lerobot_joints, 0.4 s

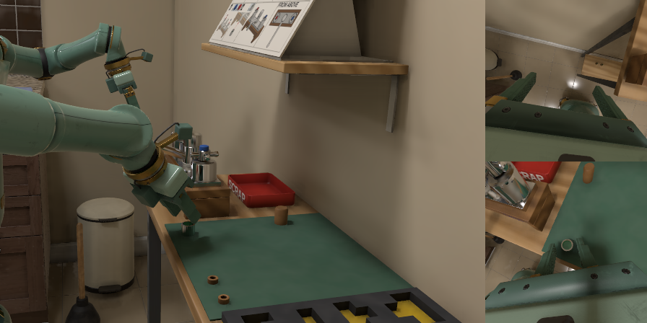R joints 108 81 -112 131 -131 46 17, 487 -277 45, 54 34 -77, 53 -85 0, 39. L joints 72 68 -48 129 113 -117 -87, 473 308 120, 34 0 -94, 0 -100 0, 110. Torso joints 228. Base. Camera 298 -1183 385, 30 92 -25, 95 -30 4
{"right_j1.pos": 107.7, "right_j2.pos": 81.1, "right_j3.pos": -112.0, "right_j4.pos": 130.7, "right_j5.pos": -131.5, "right_j6.pos": 46.1, "right_j7.pos": 16.9, "right_grip.pos": 36, "left_j1.pos": 72.2, "left_j2.pos": 68.3, "left_j3.pos": -47.7, "left_j4.pos": 129.3, "left_j5.pos": 112.7, "left_j6.pos": -117.4, "left_j7.pos": -87.2, "left_grip.pos": 100, "t1.pos": 228.3, "forward.pos": 0.0, "left.pos": 0.0, "turn_left.pos": 0.0}

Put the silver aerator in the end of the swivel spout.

{"right_j1.pos": 107.3, "right_j2.pos": 79.5, "right_j3.pos": -116.7, "right_j4.pos": 129.0, "right_j5.pos": -135.7, "right_j6.pos": 41.2, "right_j7.pos": 21.8, "right_grip.pos": 36, "left_j1.pos": 72.3, "left_j2.pos": 68.3, "left_j3.pos": -47.7, "left_j4.pos": 129.3, "left_j5.pos": 112.8, "left_j6.pos": -117.5, "left_j7.pos": -87.1, "left_grip.pos": 100, "t1.pos": 227.9, "forward.pos": 0.0, "left.pos": 0.0, "turn_left.pos": 0.0}
